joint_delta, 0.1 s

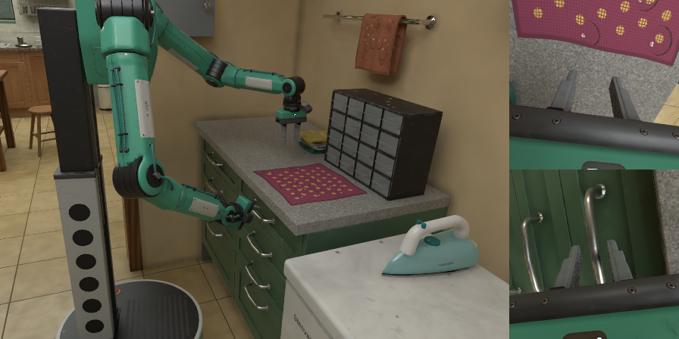R joints 1 25 -50 75 22 9 102, 469 -91 796, 69 60 -40, 45 7 89, 34. L joints 52 17 -65 76 51 -91 -28, 636 67 1022, 3 0 -100, -98 -18 -3, 42. Torso joints 904. Base. Camera 151 -1316 1485, 23 90 -38, 97 -23 5

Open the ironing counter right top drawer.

R509492496487500501500500 L504477498464508501485500 B500500500
